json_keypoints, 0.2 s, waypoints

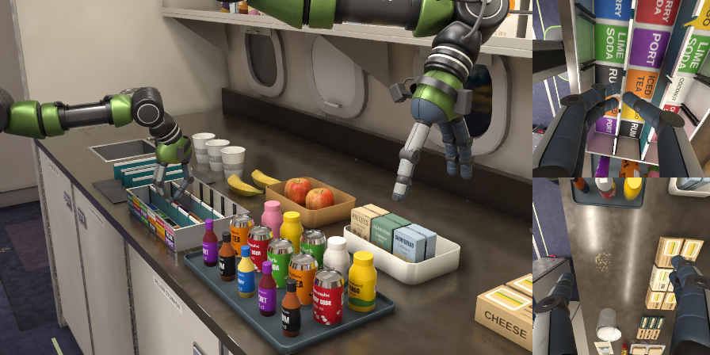R 501 -733 305, 0 0 -100, 100 0 0, 126, tips 0 -75 146, 12 74 147, -12 74 147. L 510 0 72, -11 1 -99, 98 -14 -11, 4, tips 0 11 144, 12 -10 146, -12 -10 146. Base. Camera -192 -1174 579, 62 72 -32, 76 -65 -1
{"right": {"points": [501.5, -733.4, 424.8, 428.1, -732.9, 305.0, 574.2, -733.1, 304.7], "thumb": [0.0, -74.8, 145.6], "index": [11.5, 73.6, 146.7], "middle": [-11.5, 73.6, 146.7]}, "left": {"points": [522.6, -1.2, 191.1, 521.5, -1.5, 70.6, 498.1, 1.8, 73.1], "thumb": [0.0, 10.5, 143.9], "index": [11.5, -10.4, 146.4], "middle": [-11.5, -10.4, 146.4]}, "base": [0.0, 0.0, 0.000]}

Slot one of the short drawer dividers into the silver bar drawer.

{"right": {"points": [501.1, -733.5, 425.1, 427.7, -733.0, 305.3, 573.8, -733.2, 304.9]}, "left": {"points": [528.5, 19.1, 220.7, 529.8, 19.2, 100.0, 504.0, 19.2, 102.5], "thumb": [0.0, 12.0, 144.9], "index": [11.5, -11.0, 146.4], "middle": [-11.5, -11.9, 146.4]}, "base": [0.0, -0.1, 0.000]}
